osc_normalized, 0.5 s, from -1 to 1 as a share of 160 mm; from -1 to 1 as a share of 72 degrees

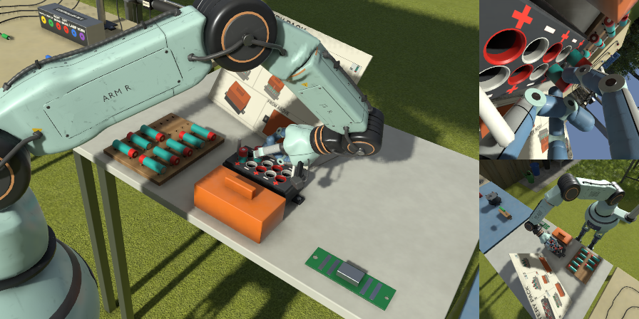R 496 -115 69, -4 81 -58, -11 57 81, 22, tips 0 28 101, 14 4 145, -14 3 144. Base. Camera -210 -535 662, 66 45 -60, 60 -80 6

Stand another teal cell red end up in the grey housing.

[0.001, 0.000, -0.006, 0.000, 0.000, 0.000, 0.54, 0.000, 0.001, 0.006, 0.160, 0.038, 0.055, -0.158, 0.037, 0.056, 0.000, 0.000, 0.000]
